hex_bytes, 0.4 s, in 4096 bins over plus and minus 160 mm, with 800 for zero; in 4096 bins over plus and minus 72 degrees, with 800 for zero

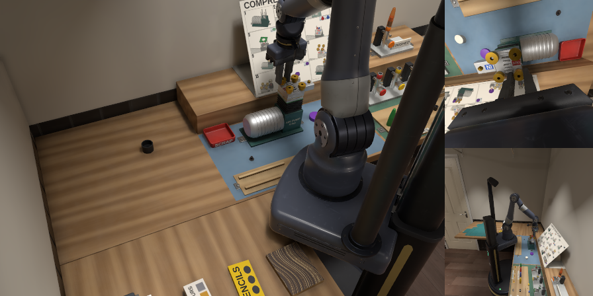R 187 777 1080, 0 100 1, -86 0 -52, 20. Base. Camera 964, 0 71 71, 100 -1 0

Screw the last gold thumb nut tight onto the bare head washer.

807800804802800260ADB800800800
